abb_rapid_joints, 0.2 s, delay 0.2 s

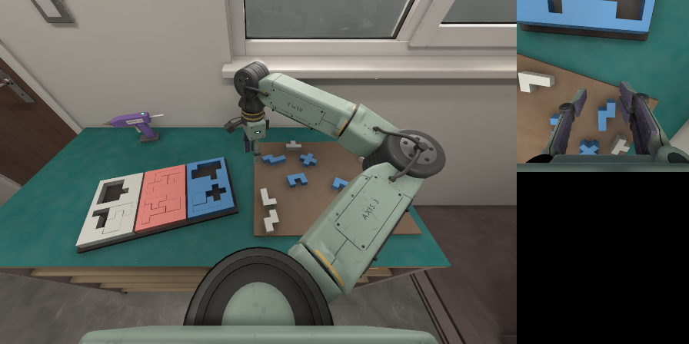R joints 54 100 -78 110 -76 98 -52, 676 18 91, 0 1 -100, 94 34 0, 54. Torso joints 592. Base. Head 0 50. Camera 233 0 517, 64 0 -77, 0 -100 0
MoveAbsJ [54.4,99.5,-77.5,110.5,-76.1,97.8,-51.7], vmax, fine, tool0;
g_MoveTo 53.6;
Set_torso [592.0];
Set_base [0.0,0.0,0.0];
Set_head [0.0,50.1];

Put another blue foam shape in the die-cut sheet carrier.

MoveAbsJ [58.3,99.4,-80.8,104.2,-78.4,96.5,-63.0], vmax, fine, tool0;
Set_base [0.1,0.2,0.0];
Set_head [0.2,50.0];
